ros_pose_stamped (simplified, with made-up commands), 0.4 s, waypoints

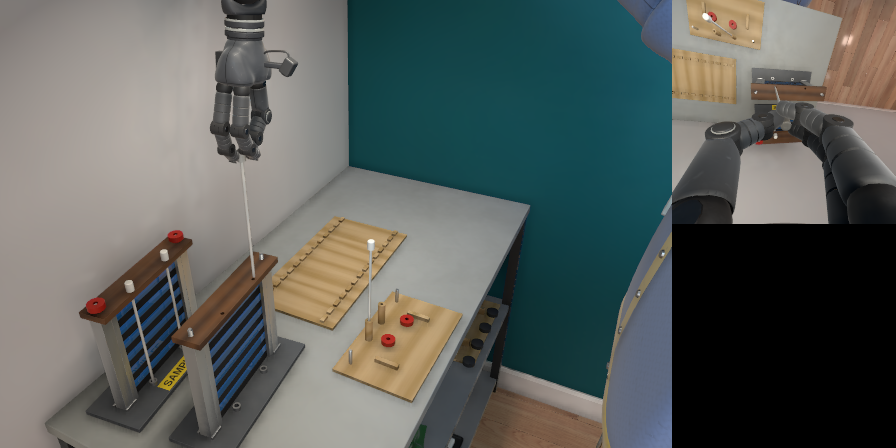R 774 -76 514, 1 14 -99, -10 99 14, 0, tips 0 -11 175, 15 -1 173, -15 16 178. Base. Camera 218 637 907, 41 -75 -52, -88 -47 -2
pose: {position: {x: 0.7737, y: -0.0759, z: 0.5141}, orientation: {x: -0.048, y: 0.996, z: 0.069, w: 0.006}}
gripper: {position: 0.0000}
thumb: {thumb_x: 0.0000, thumb_y: -0.0110, thumb_z: 0.1747}
index: {index_x: 0.0152, index_y: -0.0008, index_z: 0.1731}
middle: {middle_x: -0.0152, middle_y: 0.0157, middle_z: 0.1777}
base: {forward: 0.0000, left: 0.0000, turn_left: 0.000}

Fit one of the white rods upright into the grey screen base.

pose: {position: {x: 0.7739, y: -0.0751, z: 0.5069}, orientation: {x: -0.048, y: 0.996, z: 0.068, w: 0.006}}
thumb: {thumb_x: 0.0000, thumb_y: 0.0092, thumb_z: 0.1645}
index: {index_x: 0.0152, index_y: -0.0098, index_z: 0.1684}
middle: {middle_x: -0.0152, middle_y: -0.0111, middle_z: 0.1647}
